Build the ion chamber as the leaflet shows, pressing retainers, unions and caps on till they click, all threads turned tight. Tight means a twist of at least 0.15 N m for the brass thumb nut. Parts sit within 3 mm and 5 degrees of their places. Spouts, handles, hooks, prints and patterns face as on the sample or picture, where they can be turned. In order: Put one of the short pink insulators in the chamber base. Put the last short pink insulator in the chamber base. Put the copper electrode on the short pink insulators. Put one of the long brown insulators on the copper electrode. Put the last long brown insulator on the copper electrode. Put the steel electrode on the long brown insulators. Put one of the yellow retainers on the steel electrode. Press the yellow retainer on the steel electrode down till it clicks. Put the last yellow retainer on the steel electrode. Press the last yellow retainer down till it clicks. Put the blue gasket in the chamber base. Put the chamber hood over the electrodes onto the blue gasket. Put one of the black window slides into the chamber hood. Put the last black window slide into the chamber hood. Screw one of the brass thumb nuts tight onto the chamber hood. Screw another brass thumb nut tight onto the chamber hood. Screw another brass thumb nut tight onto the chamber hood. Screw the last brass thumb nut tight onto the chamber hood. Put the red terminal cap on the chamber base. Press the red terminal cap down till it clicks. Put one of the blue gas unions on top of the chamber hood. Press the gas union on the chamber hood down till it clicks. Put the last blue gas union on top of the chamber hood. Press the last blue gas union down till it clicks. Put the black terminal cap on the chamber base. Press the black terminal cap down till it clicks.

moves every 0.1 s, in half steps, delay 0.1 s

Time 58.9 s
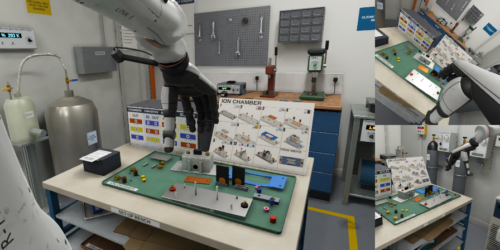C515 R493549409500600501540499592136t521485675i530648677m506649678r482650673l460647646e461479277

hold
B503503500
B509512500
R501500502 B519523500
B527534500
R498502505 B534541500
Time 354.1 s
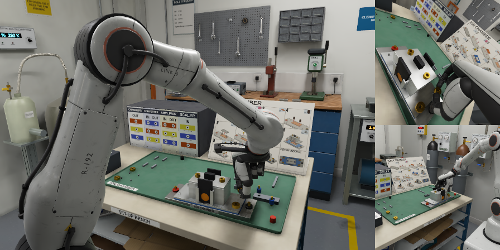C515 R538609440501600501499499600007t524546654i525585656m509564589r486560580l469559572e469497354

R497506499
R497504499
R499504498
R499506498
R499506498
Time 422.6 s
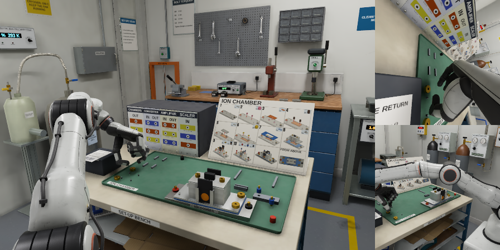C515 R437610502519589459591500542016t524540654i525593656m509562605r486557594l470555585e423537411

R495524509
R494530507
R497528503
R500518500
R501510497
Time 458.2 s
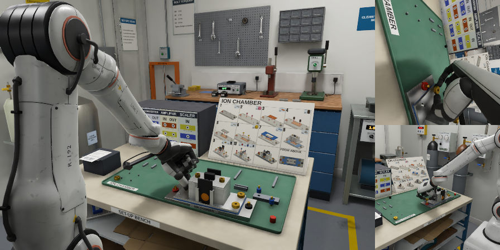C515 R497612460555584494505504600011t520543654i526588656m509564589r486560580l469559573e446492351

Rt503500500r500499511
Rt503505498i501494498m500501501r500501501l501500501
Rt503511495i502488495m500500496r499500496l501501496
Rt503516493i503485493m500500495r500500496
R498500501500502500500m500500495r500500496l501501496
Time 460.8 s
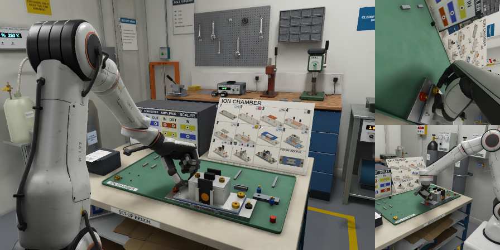C515 R496611460544584468553504585006t519546654i526585655m509564589r485561579l469560572e446496366

R500500494500446500500t500498500
R500500496500446500500t500498500
R498500496501450502500
R498498496501466502500
Rr501500500l499500500
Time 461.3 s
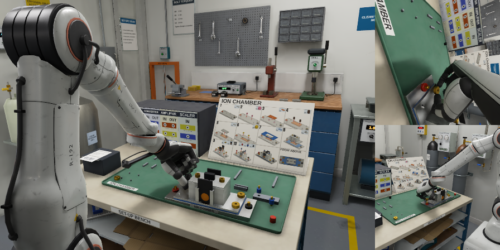C515 R497612460555583491508505600011t520544654i526587655m509564589r485561579l469560572e446493353

hold
R501500497
Rt500501500i499499499
Rr499500500l501500500
Ri500498499
R500498500503498501500
R501498502503496501500t504503501i499502502m500498517r500496515l502496513
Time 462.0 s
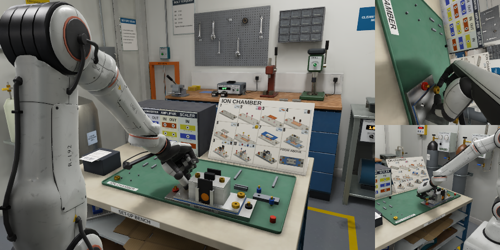C515 R497612460555583493506505600010t520544654i525587655m509564589r486561579l468560572e446492351

Rt505505501
Rt504503499i500500501r500498511l501497510
Rt503508497i501493497m500501500r500501499l501500499
Rt503513494i502487494m500500495r500500496
Rt504515493i503487493r500500496l501501496
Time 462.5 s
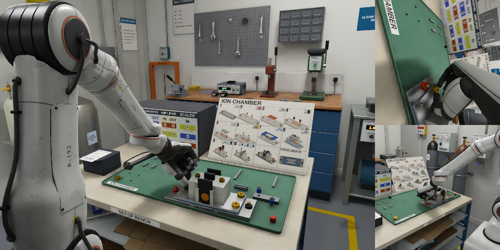C515 R497612460555584495504504600007t522546654i525586655m509562603r486557591l470556583e446492351

R498500501500502500500t504516493i503487494m500500495r500500496l501501496
R498500501500512500500t504515494i502488495m500500496r500500496
R498500501500522500500m500500496r500501496l501501497
R498500501500528500500m500500496r500501496l500501497
R499500503500528500500m500500496r500501496l500501497
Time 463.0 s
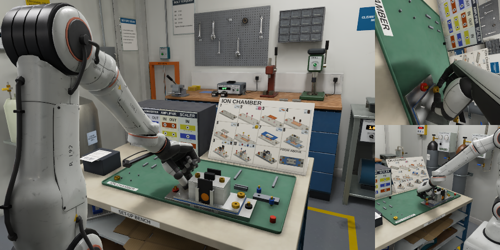C515 R497612460553584489515504599004t522548654i525585655m509562596r486557585l470557577e446493352

R499500503500528500500m500500496r500501496l500501497
R499500503499528498500m500501496l500501497
R499500503499528498500t506515493r499502498
R498500501499530498500
R500502500502530499500m500501499r499502499l500501499
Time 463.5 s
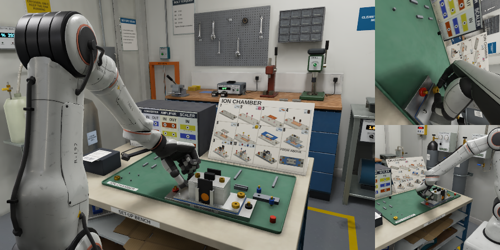C515 R497611460548584475540504592004t520548654i526584655m509563590r486559581l469559573e446494359

R500502500500528500500
R500502500500528500500
R500502500499528498500
R499502498499518498500
hold
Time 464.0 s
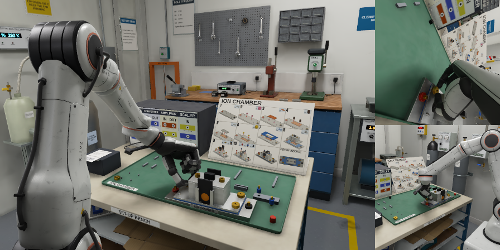C515 R497611459541584465561504579004t519548654i526583654m509564589r485560580l469560572e446497367

Rt509515492i502491496r500501499
hold
Rt507512495i501493498
R499500498t502504498i500497499
R499500498500498500500t499499500i499500500r500499500
R499500498500480500500t500498500i500501500
R496502495500458500500t500498500i500502500
R495500493500448500500t501498500i500503500
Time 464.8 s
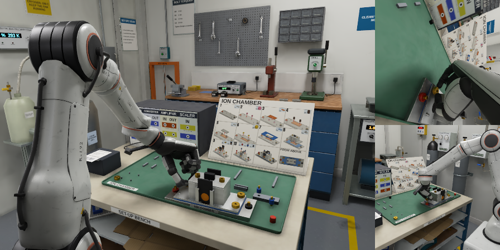C515 R497611460543584466556504583006t518547654i526584654m509564589r486560580l469560572e446496366

R498500494502446499500
R500500496502448499500
R500500496501450502500t500499500
R498498496501468502500
R499498498503488501500
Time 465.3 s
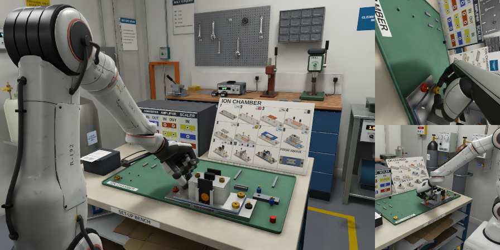C515 R497612460555583490511505599010t519545654i526587655m509564589r486560580l469560572e446493352

Ri500499499
R501500497500498500500
R501498497l499500500
hold
hold
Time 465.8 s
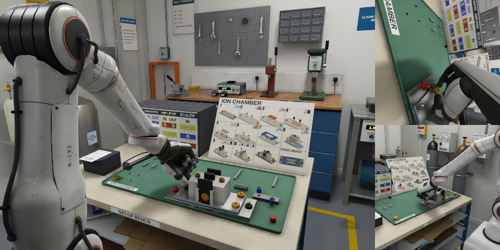C515 R496612460555583494505504600010t519544654i525587654m509564589r486560580l468560572e446492351

R502498499i500498499
R501496502501500502500t505504500i499503502m500498516r501497514l502496513
Rt505506500r500497514l503496513
Rt504501500
Rt503506498i501495499m500501502r499501501l501500501
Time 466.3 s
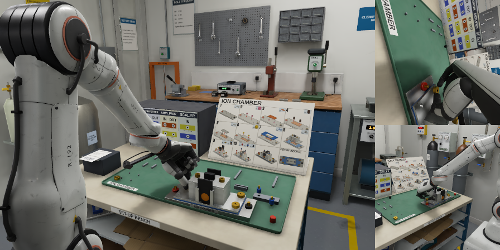C515 R497611461554584494505504600009t522546655i525590656m509561604r486557592l470556584e446492351

R500500500t503511495i502489496m500500496r500500496l500500496
Rt504516493i503485494r500500496l501500496
Ri502489495m500500495r500500496l501501496
Rt504516494i502489495m500500495r500500496l501501496
R498500501500502500500i502489495r500501496
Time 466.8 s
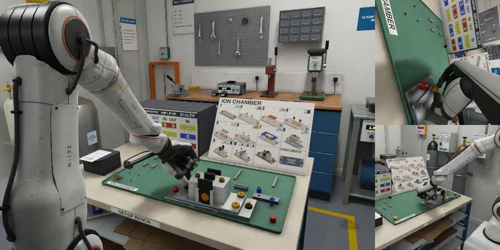C515 R497611460554584494505504600004t523548654i526585655m509562599r486557588l470556580e446492351

R498500501500512500500m500500496r500501496l500501497
R498502501500522500500m500500496r500501496l500501497
R498502501500526500500
R498502501500528500500m500501496r499501497l500501497
R498502501499530498500
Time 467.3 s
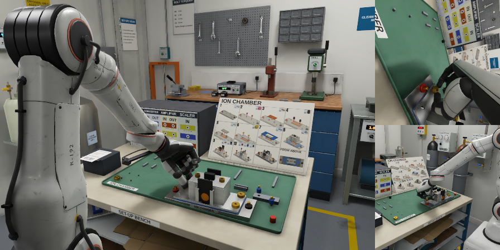C515 R497611460552584486520504598004t521548654i526585655m509562593r486558582l470558575e446493353

R501502502499530498500t506515493i501489495m500501497r499502498l500501498
R501502502499528498500
R500502500500528500500
R498502501500528500500m500501499r500502499
R498502501499528498500
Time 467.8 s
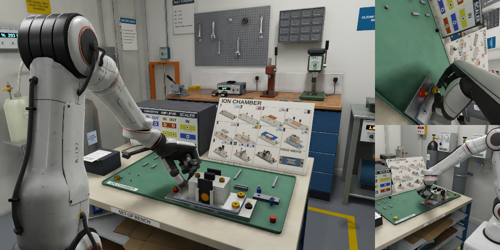C515 R497611460546584473545504589004t520548655i526584654m509563589r485560580l469559573e446495361

R498502501499530498500
R500502500500528500500t508516492i501491497
R497502499500518500500
R497502499
hold
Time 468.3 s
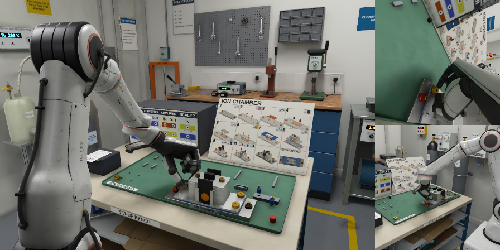C515 R497611459539585464562504578004t519548655i526583654m509564589r486561580l469559573e446497368

Rt509516491i501492497
Rt507512494i501494498
R499500498t502504498i500498499
R499500498499496498500t500499500i500501500
R497500497499478498500t500498500
R494502496500458500500t500498500i500502500
R495500493500448500500t501497500i500503500
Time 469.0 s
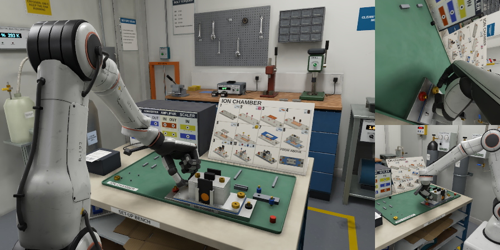C515 R496611459544584468553505585006t518547655i526585654m509564589r486561580l469559573e446496366

R498500494500444500500
R500500496500446500500t500498500
R500500496503450501500
R500500496503468501500
R500498496501486502500i499500500
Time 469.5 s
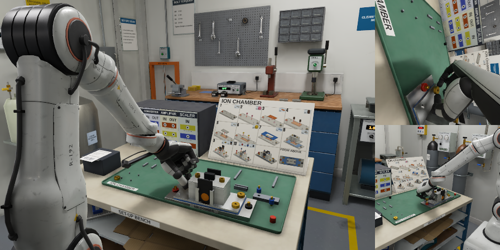C515 R496612460555583491508505600010t519544655i526588654m509564589r486561580l469559573e446493352

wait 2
Ri500499499r501500500l499500500
Ri500498499
hold
R501498502r499500500l501500500
R502498504503498501500t505504500i499503502m499498517r499496514l502496512
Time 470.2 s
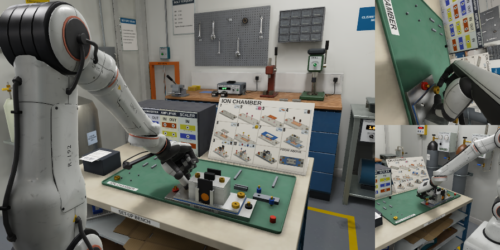C515 R496612460555583493505505600010t519544655i525588654m509564589r487561580l468559573e446492351

Rt505506500
Rt505501499i500502502
Rt504504498i501496499m500501502r500500502l501500501
Rt504509496i502490497m500500496r500501496l501501497
Rt503515494i502486494r500500496l501501496
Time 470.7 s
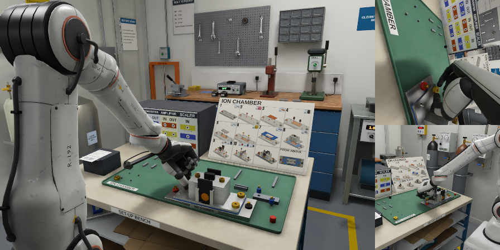C515 R497611461555584494504504600009t523545655i525590656m508561605r486557593l469555584e446492351

R498500501t503516494m500500495r500500496l501501496
Rt504516494i502489495m501500495r500500496l501501496
R498500501500502500500i502489495r500501496
R498500501500512500500m500500496r500501496l500501497
R499502503500522500500m500500496r500501496l500501497
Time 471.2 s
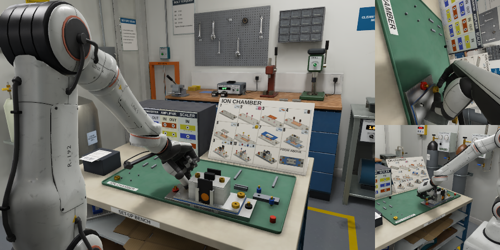C515 R497611460554584494505504600004t522548654i526585655m509561597r486557586l470557578e446492351

R499502503500528500500m500500496r500501496l500501497
R499502503500530500500t505515493m500501496r500501496l500501497
R499502503499530498500
R499502503499528498500m500502498r499502498l500501498
R498502501499528498500
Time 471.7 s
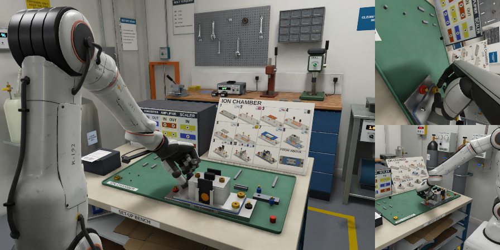C515 R497611460551584482528504596003t520548654i526584654m509562591r486559581l469559573e446494356

R498502501500528500500
R498502501500530500500
R498502501499530498500t509516492i501491497m500500499r500501499
R498502501499530498500
R498502501500528500500
